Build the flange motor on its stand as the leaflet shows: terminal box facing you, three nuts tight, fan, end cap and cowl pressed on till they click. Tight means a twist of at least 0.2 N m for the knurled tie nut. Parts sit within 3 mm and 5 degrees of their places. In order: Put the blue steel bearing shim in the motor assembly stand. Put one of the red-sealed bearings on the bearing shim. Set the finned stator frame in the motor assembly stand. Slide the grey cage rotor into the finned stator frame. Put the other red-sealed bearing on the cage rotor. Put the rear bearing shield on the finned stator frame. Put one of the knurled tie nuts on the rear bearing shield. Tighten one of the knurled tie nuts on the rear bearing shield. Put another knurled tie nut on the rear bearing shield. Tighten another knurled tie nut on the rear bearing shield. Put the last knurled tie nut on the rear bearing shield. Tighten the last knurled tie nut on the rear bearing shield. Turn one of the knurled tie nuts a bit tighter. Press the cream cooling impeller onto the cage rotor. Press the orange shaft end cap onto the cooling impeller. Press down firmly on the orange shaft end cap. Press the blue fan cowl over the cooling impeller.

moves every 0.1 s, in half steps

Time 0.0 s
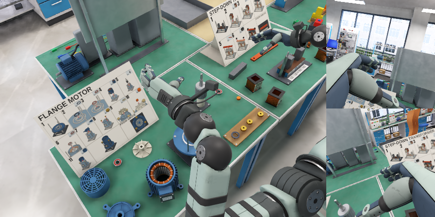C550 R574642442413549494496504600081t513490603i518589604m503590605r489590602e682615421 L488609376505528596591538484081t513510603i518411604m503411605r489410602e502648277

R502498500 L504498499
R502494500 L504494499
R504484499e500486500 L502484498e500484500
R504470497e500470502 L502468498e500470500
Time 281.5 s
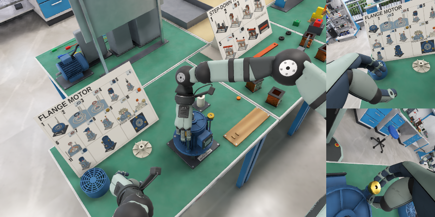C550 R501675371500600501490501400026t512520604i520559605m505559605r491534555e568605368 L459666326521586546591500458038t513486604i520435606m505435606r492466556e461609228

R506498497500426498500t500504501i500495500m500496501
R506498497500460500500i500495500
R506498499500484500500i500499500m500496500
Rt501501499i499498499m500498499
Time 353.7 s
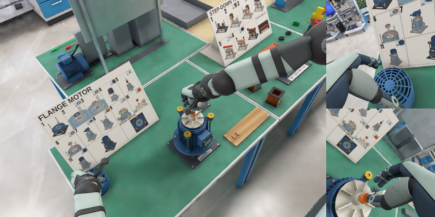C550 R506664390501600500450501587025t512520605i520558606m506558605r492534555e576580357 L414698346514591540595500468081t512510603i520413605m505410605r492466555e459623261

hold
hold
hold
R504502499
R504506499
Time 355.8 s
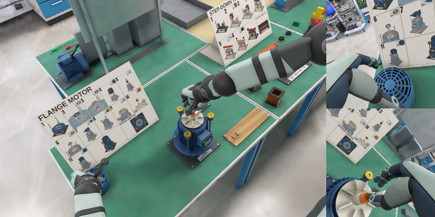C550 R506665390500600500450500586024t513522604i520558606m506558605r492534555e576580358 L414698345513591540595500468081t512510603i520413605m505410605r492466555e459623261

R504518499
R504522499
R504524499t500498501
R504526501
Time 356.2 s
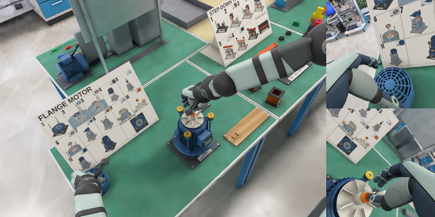C550 R506665390499600500450500586023t512522604i520558606m506558605r492534555e576581358 L414698345513591540595500468081t512510603i520413605m505410605r492466555e459623261

R504528501t501497502
hold
R502502502t501497502
Rt501496502
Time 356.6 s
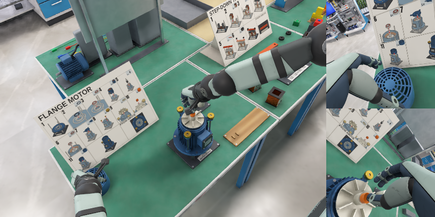C550 R506664391500600499450501586025t513521605i520558606m506558605r492534555e576581358 L414698345513591540595500468081t512510603i520413605m505410605r492466555e459623261

Rt501496501
hold
hold
Rt501499500
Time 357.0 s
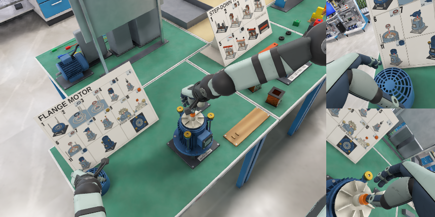C550 R505664391500600500450500586026t513520605i520558606m506558605r492534555e576581358 L414698345513591540595500468081t512510603i520413605m505410605r492466555e459623261

Rt501499499
R506502499t501499499
R510498499500500502500
R516490500499502506500
R533484503496504513500t500499500
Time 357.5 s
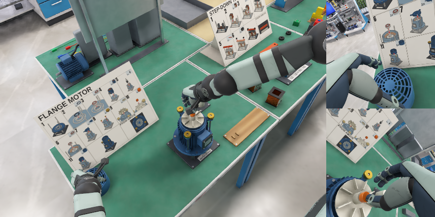C550 R507664391499600499450500587026t514519604i520558606m506558605r492534555e578580358 L414698346514591540595500468081t512510603i520413605m505410605r492466555e459623261

R553480507491506521500t499501500
R581480513486508530500
R603482516483512537500
R624488517483514539500
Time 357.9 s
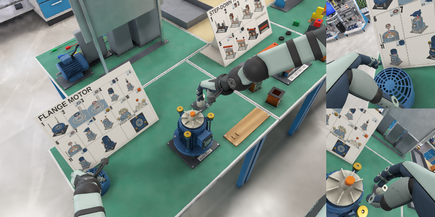C550 R521660393478597491456498590025t513520604i520558606m506558605r492534555e601577366 L414698345514591540595500468081t512510603i520413605m505410605r492466555e459622261

R634494517485516534500
R640496517488518526500e680558515
R635498515491518520500
R623500511493516511500
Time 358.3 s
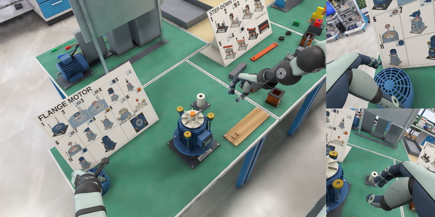C550 R549659396457589487467498595025t513520604i520558606m506558605r492534555e640588370 L414698346513591540595500468081t512510603i520413605m505410605r492466555e459622261

R609502511497514507500e624598478
R590502507496510503500e600638490 L500500498
R578502507496508503500e570660494
R568502509498508500500
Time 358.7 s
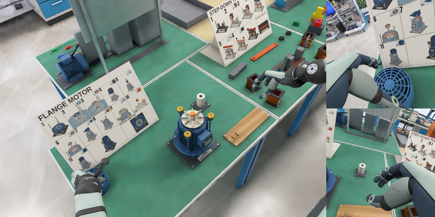C550 R568659398452587488475499597025t513520604i520558606m506558605r492534555e663617366 L414698345513591540595500468081t512510603i520413605m505410605r492466555e459623261

R553500505498508500500
R539500503
hold
R508500499500502498500
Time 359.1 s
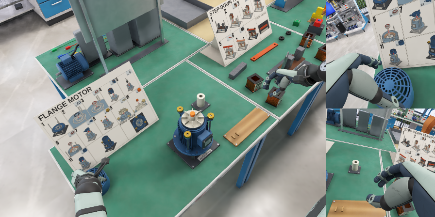C550 R575659399451586489478499598025t513520604i520558606m506558605r492534555e666632365 L414698346513591540595500468081t512510603i520413605m505410605r492466555e459623261

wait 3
R502498498
R501498496
hold
hold
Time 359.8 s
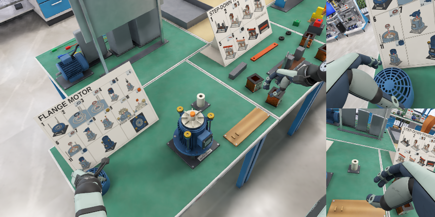C550 R576659399451587490479500598025t513520604i520558606m506558605r492534555e666632365 L414698346513591540595500468081t512510603i520413605m505410605r492466555e459623261

R500498498
Lt500502499i500496498r500500501
R502498498 Lt501508497i499489495m500494497r500499510
Lt499514492i498479488m499488493r498485532
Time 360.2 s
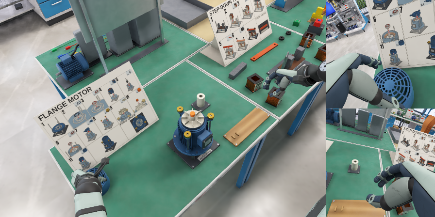C550 R576659399451587490479500598025t513520604i520558606m506558605r492534555e666631365 L414698346513591540595500468081t512513602i520411604m505409605r492467558e459623261

Lt500517488i498481487m498482488r497448540
Lt498513489i499486489m498487490r496432525
Li500492492m499490492r500438500
Lt500503496i500496496
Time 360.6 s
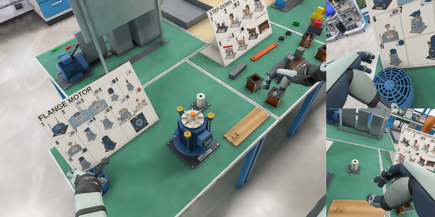C550 R576659399451587490479500598025t513520604i520558606m506558605r492534555e666631365 L414698346513591540595500468081t511530591i518391591m503392593r488403595e459623261

Lt502502498r501486493
Lr500495497
L500508500r500498499
L496518503
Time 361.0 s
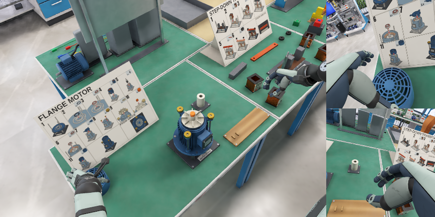C550 R576659399451587490479500598025t513520604i520558606m506558605r492534555e666631365 L414699346513591540595500468081t513531589i518390590m503389591r489389588e459623262

L495534505
L495546507
L495546505
L496540503
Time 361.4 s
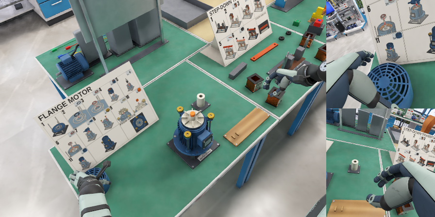C550 R576659399451587490479500598025t513520604i520558606m506558605r492534555e666631365 L413707348514591540595500468081t513531589i518390590m503389591r489389588e460629266

L498526498
L502514498
L502504498
hold
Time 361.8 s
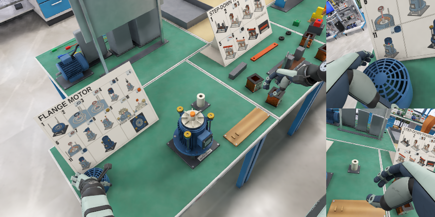C550 R576659399451587490479500598025t513520604i520558606m506558605r492534555e666631365 L412711348513591540595500468081t513531589i518390590m503389591r489389588e460631267

hold
Lt500499501i500502502m500501501r500501501
Lt500496504i500506505m500505504r500505504
Lt500495504i500507505
Lt500496504i500507505m500505504r500505504
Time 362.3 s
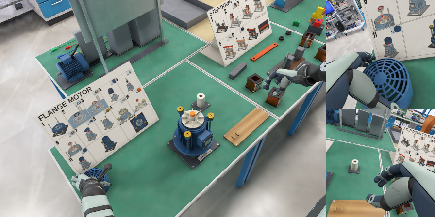C550 R576659399451587490479500598025t513520604i520558606m506558605r492534555e666631365 L412711348513591540595500468081t513528592i518395594m503394594r489393591e460632267

Li500506504m500505504r500505504
Lt500498502i500505504m500505504r500505504
Lt499498501i500505503m500505503r500505504
Lt499497502i500506504m500505504r500506504
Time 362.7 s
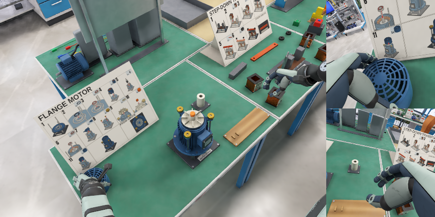C550 R576659399451587490479500598025t513520604i520558606m506558605r492534555e666631365 L412711348513591540595500468081t513525595i518402599m503400599r489399596e460632267

Lt500496502i500506503m500505503r500506504
Lt500496502i500501500m500505503r500506503
Lt500496502i500499499m500506503r500506503
Lt500496503m500505503r500506503
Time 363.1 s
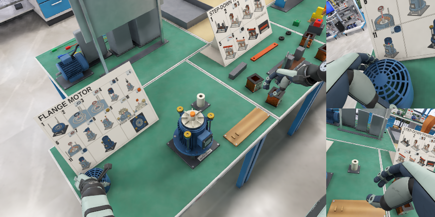C550 R576659399451587490479500598025t513520604i520558606m506558605r492534555e666631365 L412711348513591540595500468081t513520598i518403600m504405603r489407600e460632267

Lt500496503m500505503
Lt500496502m500499499r500505501
Lt500493502i500504501m500503500r500501500
Lt500482505i499510504m500507501r500502501
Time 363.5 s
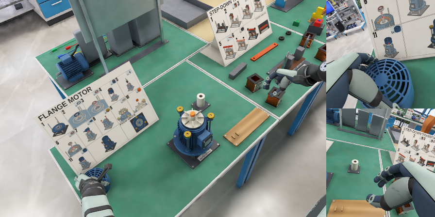C550 R576659399451587490479500598025t513520604i520558606m506558605r492534555e666631365 L412711348513591540595500468081t513516600i518405600m504406603r489408601e460631267

Lt500472506i499516505m500512502r500504501
Lm500513502r501506502
Lt500472505i499516505m500515503r501507502
Lr501506502
Lt499471504
hold
L500498498
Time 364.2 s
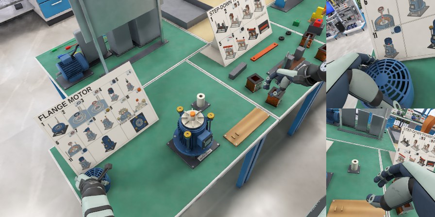C550 R576659399451587490479500598025t513520604i520558606m506558605r492534555e666631365 L412711348513591540595500468081t514514601i518406601m503406604r489409602e460631267

L500494498t497473504r501508502
L504482499
L510468503502500500500t496474503i500517504
L525448509502502500500
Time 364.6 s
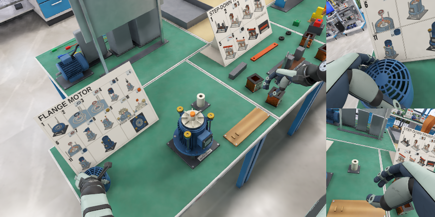C550 R575659400451587490479500598025t513520604i520558606m506558605r492534555e666631365 L413709348514591540595500468081t514514602i518406601m503406604r489408602e460629266

L540434514
L558422522500504500500t495474503m502516501
L573416528500506500500
L585412532500508500500e506452501
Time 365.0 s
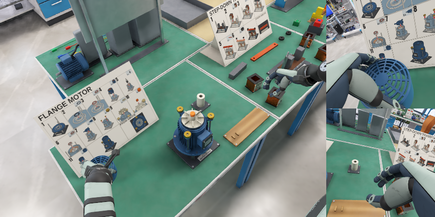C550 R576659399451587490479500598025t513520604i520558606m506558605r492534555e666632365 L424693353515591540594500465081t513514602i518406601m504406604r489408602e460618264

L592410535500508500500
L594412537500508500500
L596410539500508500500t496475503m500517502r502509502
L598412537500508498500
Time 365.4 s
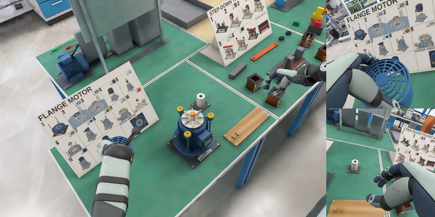C550 R576659399451587490479500598025t513520604i520558606m506558605r492534555e666631365 L444675361516591539592501460081t513514602i519406601m504406604r489408601e463607267

L598412537500508498500
L598420537500508500500
L600428538500508500500e539460545
L607442541500510500500e542468551
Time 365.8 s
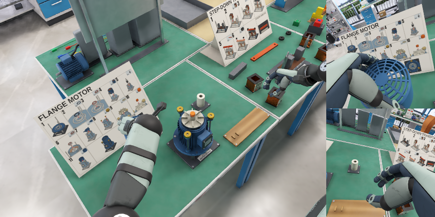C550 R576659399451587490479500598025t513520604i520558606m506558605r492534555e666631365 L465658369519590538589500455081t513514602i519406601m503406604r489408601e470597274

L609454543500510500500t496476503i498517504r502510502e546472554
L613468545500512498500e551478557
L617478544500514498500e555484559
L609490539500512500500e555492557
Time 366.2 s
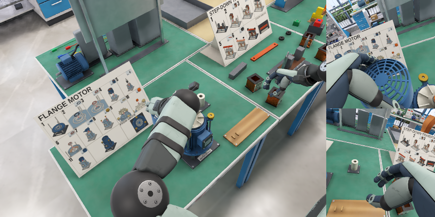C550 R576659400451587490479500598025t513520604i520558606m506558605r492534555e666631365 L489651379522591536585500448081t513514602i518406601m503406604r490408601e481592286

L596498535500510500500
L574504526500508500500
L555504518502508500500t495477503
L532504510
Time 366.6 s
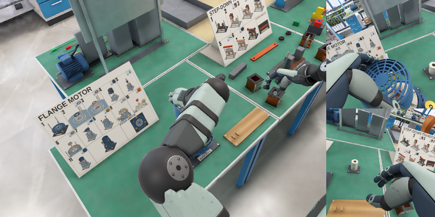C550 R576659400451587490479500598025t513520604i520558606m506558605r492534555e666631365 L506652386524591535582500442081t512514602i518406601m503406604r490408601e490591295

L515504504
L504502499
hold
Lt497478503m501517502
hold
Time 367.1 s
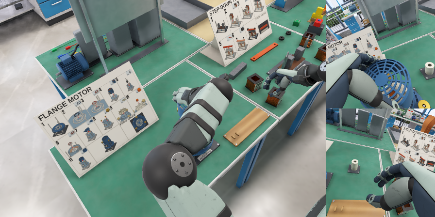C550 R576659399451587490479500598025t513520604i520558606m506558605r492534555e666631365 L508653387525590535581500442081t512514601i518406601m503406604r490408601e491592296

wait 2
L499498494
L497498494
L497498494
hold
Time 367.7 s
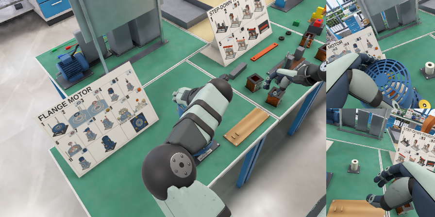C550 R576659400451587490479500598025t513520604i520558606m506558605r492534555e666631365 L508653386525590535581500442081t512514601i518406601m503406604r490408601e491592296

Lt498479503m501518502r501510503
hold
L499500496
L502504498500500498500t497480503r501511503
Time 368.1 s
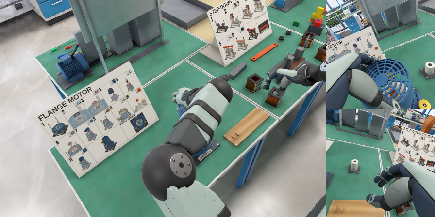C550 R576659400451587490479500598025t513520604i520558606m506558605r492534555e666631365 L508653386525590535581500442081t513514601i518406601m504406604r489408602e491592296

L502512498
L502524500499500496500
L500536500
L500544498500500498500
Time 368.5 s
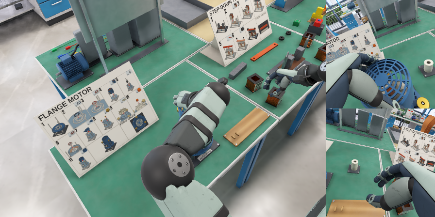C550 R576659399451587490479500598025t513520604i520558606m506558605r492534555e666631365 L508658387527590534581498442081t513515601i518406601m504406604r489409602e490594297

L499544496
L501534496
L502520498
L499508496
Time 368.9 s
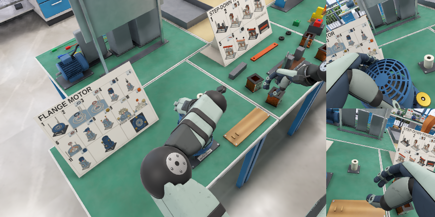C550 R576659400451587490479500598025t513520604i520558606m506558605r492534555e666631365 L508665387527590534581498442081t513515601i518406601m504406604r489409602e489598299

L499502496
L499498496
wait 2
L500500498
L498504498
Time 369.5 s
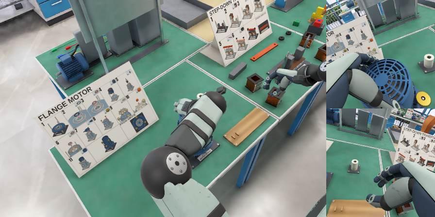C550 R576659400451587490479500598025t513520604i520558606m506558605r492534555e666631365 L508666387527590534581498442081t513515601i518406601m504406604r489409602e489598299

L497506496
L499506496r502512502
L499508496
L501510496
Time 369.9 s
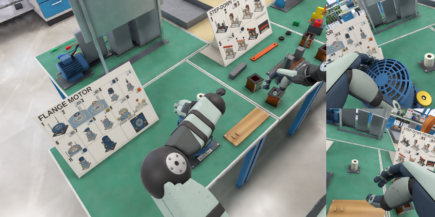C550 R576659400451587490479500598025t513520604i520558606m506558605r492534555e666631365 L508668387527590534581498442081t513515601i518406601m504406604r489409602e489599299

L501510496
L499510496
L499512496e497516507
L499516496
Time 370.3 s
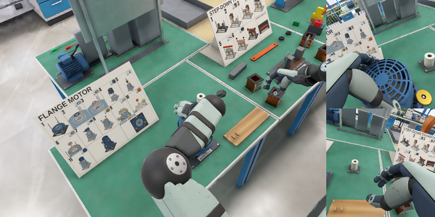C550 R576659399451587490479500598025t513520604i520558606m506558605r492534555e666631365 L508669387526590535581499442081t514515601i518407601m504406604r490409602e488601299

L498518498498500498500
L498520498
Lt494479503r501510503
hold
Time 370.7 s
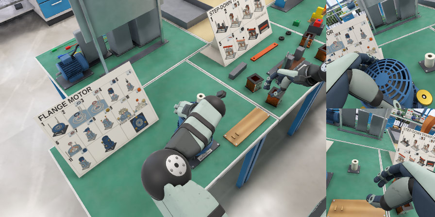C550 R576659399451587490479500598025t513520604i520558606m506558605r492534555e665631365 L508669387526590535581499442081t514515601i519407601m504407604r490409602e488601300

hold
Lt499482504i499509503m499508501r500503501
L500518498t500497501i500502501m500501501r500501500
L500516498t500501500i500499500m500499500r500500499
L498514498i499500500r500500499
L500508498t498500499m500500499r500499500
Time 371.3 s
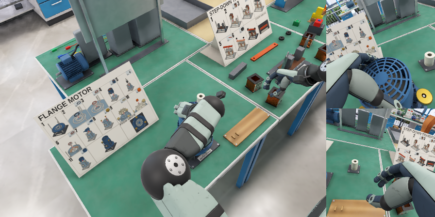C550 R576659399451587490479500598025t513520604i520558606m506558605r492534555e665631365 L508670387527590534581498442081t516520600i520404600m504405604r490408601e488602300

L499504496t498498500i499500499m500499499r500499500
L499502496t498501498i499497497m500496497r500496498
L499500496t501506495i499491493m500492494r500493495
L499496496t496507495i499490493m499493495r500493495
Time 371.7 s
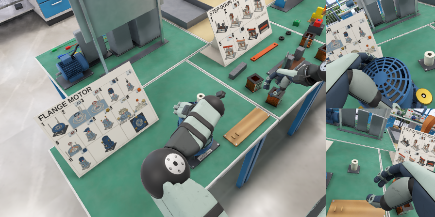C550 R576659400451587490479500598025t513520604i520558606m506558605r492534555e666631365 L508671387527590534581498442081t515520598i519402598m504403602r490405600e488602300

L499490496t495504495i499494496r500493495
L497478494t497500499i499499500m499499499
L495466491t500498501i500502502
L485460480502500500500i500503503
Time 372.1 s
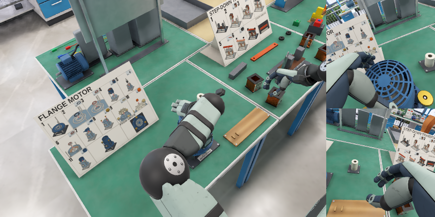C550 R576659400451587490479500598025t513520604i520558606m506558605r492534555e666631365 L507667386527590534581498442081t512525594i518395594m503397597r490397594e488599298

L473460463i500503502r499500500
L454466444504498497500
L439478428506498497500
L423490412506498497500
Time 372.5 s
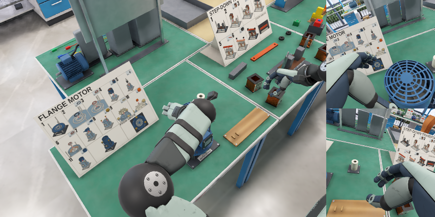C550 R576659400451587490479500598025t513520604i520558606m506558605r492534555e666631365 L499660376528589537582498443081t513524595i518398596m503397597r489397594e479595287

L415496401506498497500e426514391
L413500397506498497500e431524381
L418502403506498497500e442528379
L429502415504498497500e461528392
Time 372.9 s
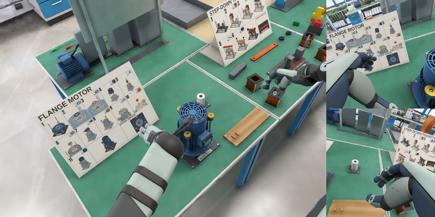C550 R576659399451587490479500598025t513520604i520558606m506558605r492534555e666631365 L481660356529587541583499444081t513524595i518398596m503397597r489397594e465599262

L444502431504498497500
L461500451
L475498467
L488500484
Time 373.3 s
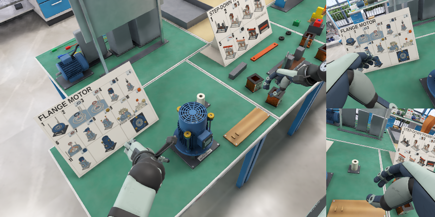C550 R576659399451587490479500598025t513520604i520558606m506558605r492534555e666631365 L472660345530585543583499444081t513524595i518398596m503397597r489397594e461603247

hold
hold
hold
hold
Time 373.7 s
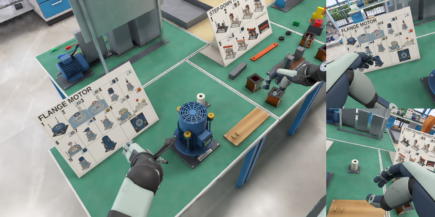C550 R576659399451587490479500598025t513520604i520558606m506558605r492534555e666631365 L471660345530586542583498444081t513524595i518398596m503397597r489397594e461603246

hold
hold
hold
hold
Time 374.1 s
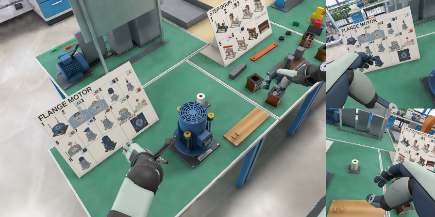C550 R576659399451587490479500598025t513520604i520558606m506558605r492534555e666631365 L471660345530586542583499444081t513524595i518398596m503397597r489397594e461603246

hold
hold
